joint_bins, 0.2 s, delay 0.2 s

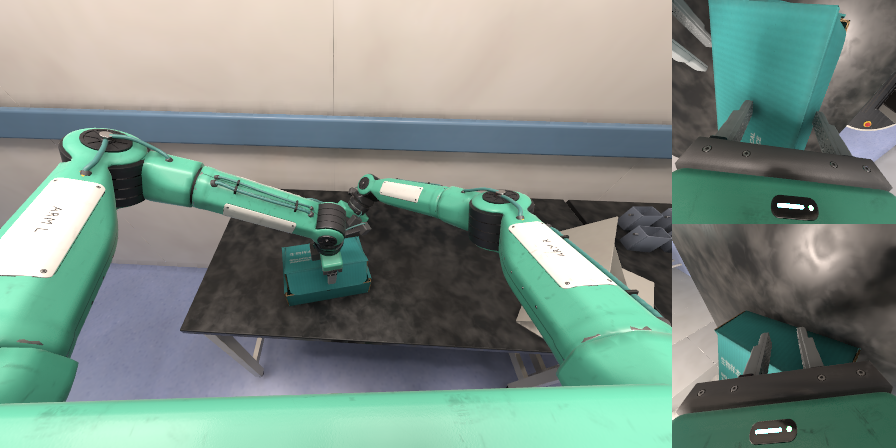R joints 72 13 -103 49 133 -65 3, 658 -7 64, -30 59 -75, 14 -75 -65, 35. L joints 90 16 -115 106 74 -67 15, 502 9 131, 14 2 -99, -98 -17 -14, 80. Torso joints 741. Base. Head -1 49. Camera 130 -1 730, 66 -2 -75, -3 -100 0

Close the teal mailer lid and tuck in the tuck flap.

129 131 127 134 127 131 130 81 142 129 129 145 110 120 151 174 128 128 128 128 128 128
